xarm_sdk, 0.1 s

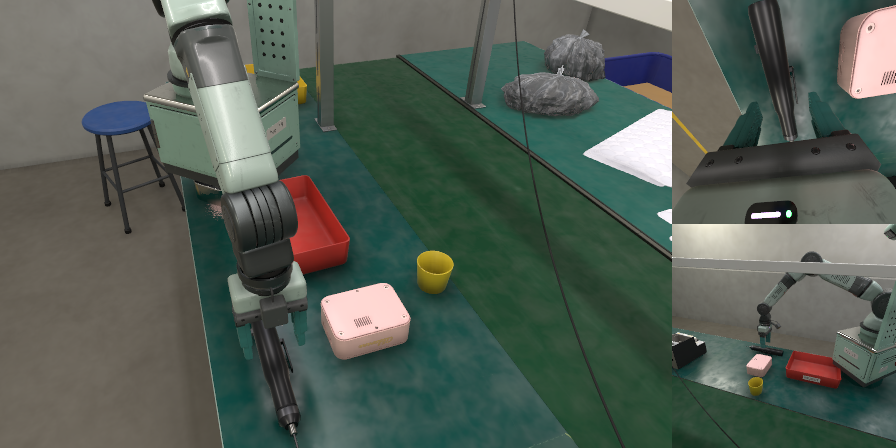R 410 373 72, 0 0 -100, -71 71 0, 66. Camera 778 655 628, -71 -35 -60, -44 90 0
arm.set_servo_cartesian([409.9, 372.8, 71.9, -179.9, 0.0, -134.9])
arm.set_gripper_position(597)

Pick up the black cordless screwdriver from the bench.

arm.set_servo_cartesian([413.0, 375.4, 38.8, -179.9, 0.2, -134.9])
